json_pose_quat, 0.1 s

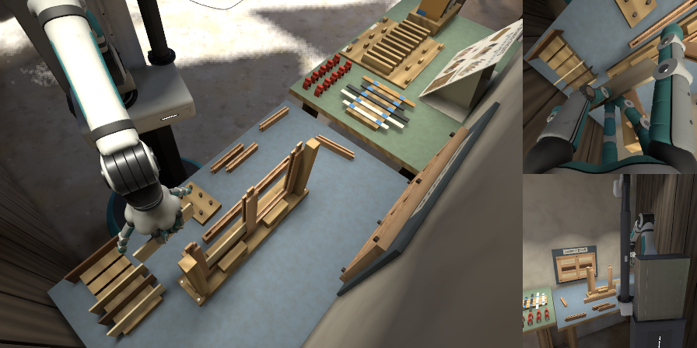R 528 15 275, 0 -2 -100, 92 38 -1, 4, tips 0 -9 146, 100 -33 140, 6 8 146, -6 8 147, -89 -29 145. Base. Camera 845 70 934, -46 27 -85, 44 89 5
{"arm": {"position": [0.528, 0.015, 0.275], "rotation": [0.003, 0.556, 0.831, -0.008], "gripper": 0.004, "thumb": [0.000, -0.009, 0.146], "index": [0.100, -0.033, 0.140], "middle": [0.006, 0.008, 0.146], "ring": [-0.006, 0.008, 0.147], "little": [-0.089, -0.029, 0.145]}, "base": [0.000, 0.000, 0.000]}

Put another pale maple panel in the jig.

{"arm": {"position": [0.524, 0.063, 0.306], "rotation": [0.003, 0.556, 0.831, -0.009], "gripper": 0.000, "thumb": [0.000, 0.003, 0.139], "middle": [-0.001, 0.000, 0.140], "ring": [0.002, -0.002, 0.139], "little": [-0.089, -0.029, 0.146]}}
